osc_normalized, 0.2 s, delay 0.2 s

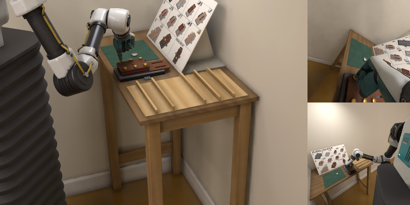R 414 -274 58, 1 0 -100, 91 40 1, 0, tips 21 44 80, 17 47 124, 6 44 74, -10 40 66, -22 39 60. Base. Camera -1104 -1148 851, 78 38 -50, 42 -91 -4

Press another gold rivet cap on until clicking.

[-0.004, 0.000, -0.017, 0.000, 0.000, 0.000, 1.00, 0.000, 0.000, 0.000, 0.000, 0.000, 0.000, 0.000, 0.000, 0.000, 0.000, 0.000, 0.000, 0.000, 0.000, 0.000, 0.000, 0.000, 0.000]
